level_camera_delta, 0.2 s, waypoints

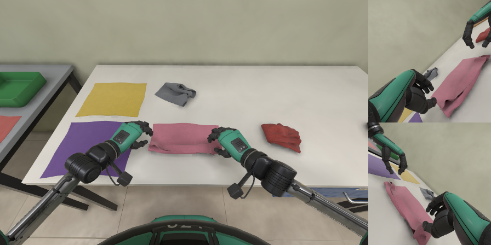R 106 474 267, -27 87 42, -44 -50 75, 22, tips 15 28 124, 21 66 125, 4 66 125, -13 66 122, -28 68 109. L -135 473 296, 26 86 44, -42 51 -75, 17, tips 15 -31 125, 21 -63 125, 4 -63 125, -12 -63 122, -27 -65 109. Base. Head 0 49. Camera 1359, 0 79 61, 100 0 0

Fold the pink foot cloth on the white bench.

R500509492510514503499t500500500i500499500m500500499r500501500l500500500 L503510494510488497501t500500500i500500500m500500500l500500500 B500500500 E502499
